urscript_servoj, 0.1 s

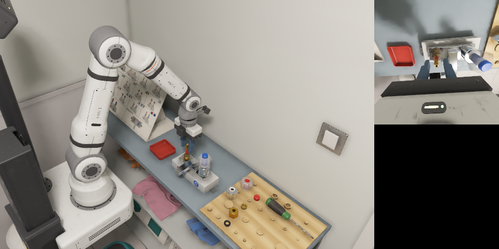R joints 13 14 127 0 40 -11, 443 -85 977, -1 0 -100, -2 -100 0, 34. Torso joints 513. Base. Camera -249 -807 1873, 54 57 -62, 74 -68 2
servoj([0.2206, 0.2366, 2.2195, 0.0021, 0.6931, -0.1995])
rq_move(176)
set_torso([0.513])
set_base([0.000, 0.000, 0.0000])

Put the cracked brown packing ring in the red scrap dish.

servoj([0.2206, 0.2895, 2.2411, 0.0087, 0.6164, -0.2050])
set_base([0.000, 0.000, -0.0002])
